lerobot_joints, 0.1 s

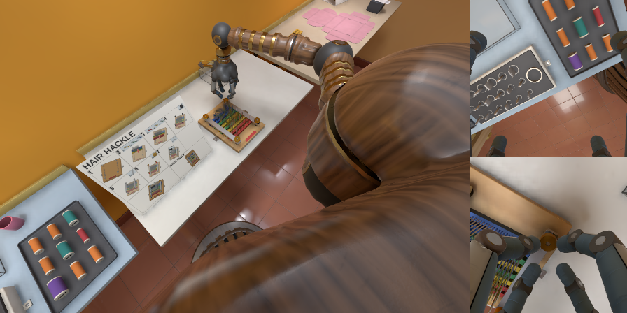R joints 57 78 -93 87 78 -86 120, 733 -414 108, 0 0 -100, 1 -100 0, 37, tips 0 -28 179, 28 0 179, 0 28 178, -29 0 179. L joints 104 91 -76 118 97 -101 135, 413 621 336, 0 0 -100, 50 -87 0, 195, tips 0 110 179, 110 0 179, 0 -110 179, -110 0 179. Torso joints 340. Base. Camera 89 -36 766, 40 -27 -88, -56 -83 0
{"right_j1.pos": 57.1, "right_j2.pos": 78.4, "right_j3.pos": -92.9, "right_j4.pos": 86.7, "right_j5.pos": 78.2, "right_j6.pos": -86.3, "right_j7.pos": 119.5, "right_grip.pos": 19, "right_thumb_x.pos": 0.0, "right_thumb_y.pos": -28.4, "right_thumb_z.pos": 178.7, "right_index_x.pos": 28.3, "right_index_y.pos": -0.2, "right_index_z.pos": 178.7, "right_middle_x.pos": -0.1, "right_middle_y.pos": 28.2, "right_middle_z.pos": 178.5, "right_ring_x.pos": -28.9, "right_ring_y.pos": 0.2, "right_ring_z.pos": 178.6, "left_j1.pos": 104.4, "left_j2.pos": 90.5, "left_j3.pos": -76.4, "left_j4.pos": 118.4, "left_j5.pos": 97.1, "left_j6.pos": -101.4, "left_j7.pos": 134.7, "left_grip.pos": 100, "left_thumb_x.pos": 0.0, "left_thumb_y.pos": 109.7, "left_thumb_z.pos": 178.8, "left_index_x.pos": 109.8, "left_index_y.pos": 0.0, "left_index_z.pos": 178.8, "left_middle_x.pos": 0.0, "left_middle_y.pos": -109.8, "left_middle_z.pos": 178.8, "left_ring_x.pos": -109.8, "left_ring_y.pos": 0.0, "left_ring_z.pos": 178.8, "t1.pos": 340.0, "forward.pos": 0.0, "left.pos": 0.0, "turn_left.pos": 0.0}

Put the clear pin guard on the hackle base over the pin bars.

{"right_j1.pos": 57.2, "right_j2.pos": 80.4, "right_j3.pos": -91.4, "right_j4.pos": 87.7, "right_j5.pos": 80.2, "right_j6.pos": -88.1, "right_j7.pos": 120.0, "right_grip.pos": 19, "right_thumb_x.pos": 0.0, "right_thumb_y.pos": -28.6, "right_thumb_z.pos": 178.7, "right_index_x.pos": 28.6, "right_index_y.pos": -0.1, "right_index_z.pos": 178.9, "right_middle_x.pos": 0.4, "right_middle_y.pos": 27.8, "right_middle_z.pos": 178.8, "right_ring_x.pos": -28.3, "right_ring_y.pos": 0.1, "right_ring_z.pos": 178.6, "left_j1.pos": 104.3, "left_j2.pos": 90.6, "left_j3.pos": -76.3, "left_j4.pos": 118.3, "left_j5.pos": 97.2, "left_j6.pos": -101.5, "left_j7.pos": 134.8, "left_grip.pos": 100, "left_thumb_x.pos": 0.0, "left_thumb_y.pos": 109.7, "left_thumb_z.pos": 178.8, "left_index_x.pos": 109.8, "left_index_y.pos": 0.0, "left_index_z.pos": 178.8, "left_middle_x.pos": 0.0, "left_middle_y.pos": -109.8, "left_middle_z.pos": 178.8, "left_ring_x.pos": -109.8, "left_ring_y.pos": 0.0, "left_ring_z.pos": 178.8, "t1.pos": 339.1, "forward.pos": -0.1, "left.pos": -0.1, "turn_left.pos": 0.0}
